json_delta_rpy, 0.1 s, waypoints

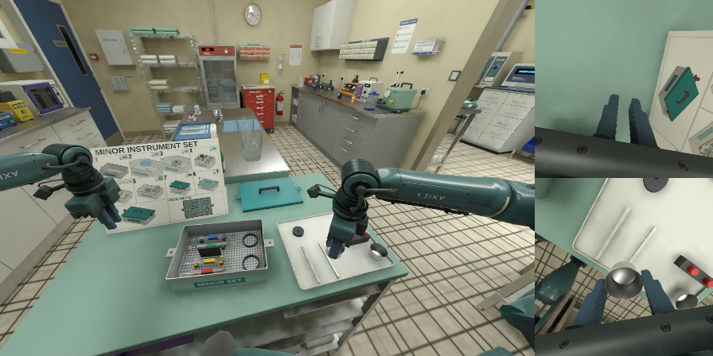R 355 -254 117, 0 -1 -100, 75 -66 1, 46. L 562 337 124, 1 0 -100, 99 -11 1, 16. Base. Camera 116 -20 518, 81 -18 -56, -22 -98 0

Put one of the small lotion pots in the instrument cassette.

{"right": {"position": {"x": 10.2, "y": 89.4, "z": 34.2}, "rotation": {"roll": 0.0, "pitch": -0.3, "yaw": 3.0}, "grip": 0.41}, "left": {"position": {"x": -0.4, "y": -0.7, "z": 0.8}, "rotation": {"roll": 0.2, "pitch": 0.5, "yaw": 0.0}}}
